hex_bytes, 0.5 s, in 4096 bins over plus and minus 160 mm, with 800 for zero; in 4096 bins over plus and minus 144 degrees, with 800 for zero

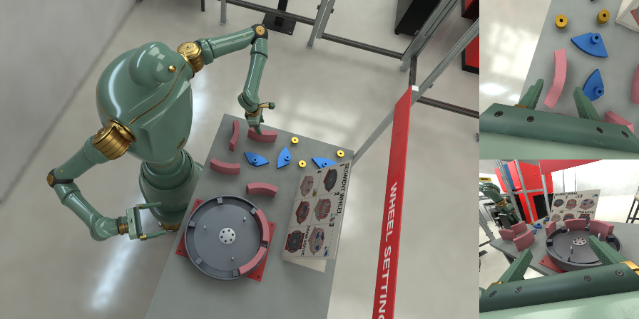R -225 1260 358, 96 14 26, 28 -13 -95, 110. L 185 1334 835, 36 93 -7, -18 0 -98, 60. Base. Camera 2307, 6 90 44, 100 -6 0

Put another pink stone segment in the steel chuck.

80080080080080080000080A81283680080080074C800800800
